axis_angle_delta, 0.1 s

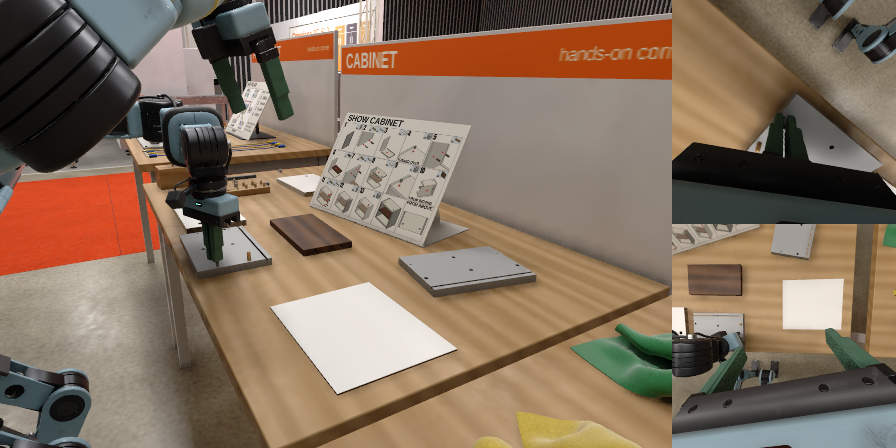R 472 -299 1094, 33 7 -94, 21 -98 0, 110. L 438 -96 804, 0 1 -100, -42 91 0, 5. Base. Camera 273 -886 1139, 45 83 -33, 88 -48 1

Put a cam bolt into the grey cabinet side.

right position: 0.0 0.0 0.0
left position: 0.0 0.0 0.0; rotation: 0.08 -0.36 -0.93 0.1; gripper: 0.0
base: 0.0 0.0 0.0
